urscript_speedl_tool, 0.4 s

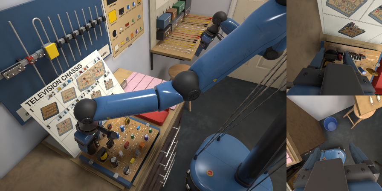R 346 590 1018, -23 96 19, 64 0 77, 94. L -238 607 378, -23 97 12, 47 0 88, 62. Base. Camera 707, -3 69 72, 100 4 0

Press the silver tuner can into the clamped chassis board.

speedl(in_tool([0.000, 0.000, 0.000, 0.00, 0.00, 0.00]), a=5) # right
rq_move(0) # right
speedl(in_tool([0.027, 0.016, -0.106, 0.00, 0.00, 0.00]), a=5) # left
rq_move(87) # left
set_base([0.000, 0.000, 0.000])
